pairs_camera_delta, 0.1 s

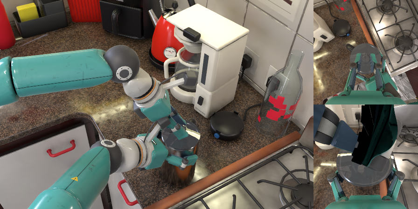R 63 104 845, 73 -2 68, 56 58 -58, 90. L 55 55 790, 53 57 63, 8 71 -70, 22. Camera 783, 0 -71 -71

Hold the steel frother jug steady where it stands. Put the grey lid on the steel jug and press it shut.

R: position x=-1 y=+1 z=+2 rotation rx=+0.1 ry=+0.1 rz=+0.0 grip=-10 | L: position x=+0 y=+17 z=+17 rotation rx=-0.4 ry=-1.4 rz=+1.5 grip=-22
